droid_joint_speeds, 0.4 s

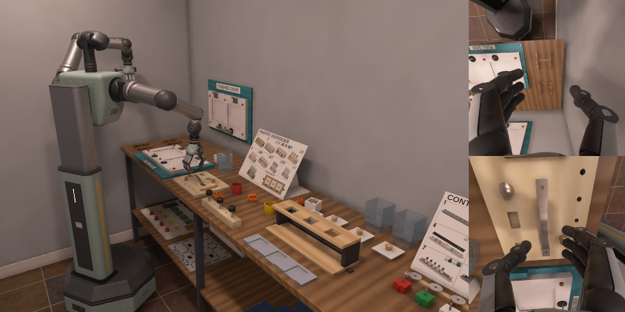R joints 88 118 -113 121 -69 -10 -59, 187 -543 909, -2 2 -100, -86 51 3, 51, tips 0 -35 145, 23 33 147, 0 34 147, -23 33 147. L joints 139 18 -133 82 -76 49 12, 577 190 1272, -1 0 -100, 63 77 -1, 76, tips 0 48 145, 23 -46 147, 0 -46 146, -23 -46 147. Torso joints 822. Base. Camera -1442 -1523 1619, 86 39 -32, 41 -91 0

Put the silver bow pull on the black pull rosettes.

[0.00, 0.03, 0.01, -0.08, -0.01, 0.05, -0.08, 0.60, 0.000, 0.000, 0.000, 0.000, 0.000, 0.000, 0.000, 0.000, 0.000, 0.000, 0.000, 0.000, 0.00, 0.00, 0.00, 0.00, 0.00, 0.00, 0.00, 0.39, 0.000, 0.000, 0.000, 0.000, 0.000, 0.000, 0.000, 0.000, 0.000, 0.000, 0.000, 0.000, 0.001, 0.000, 0.000, 0.000]
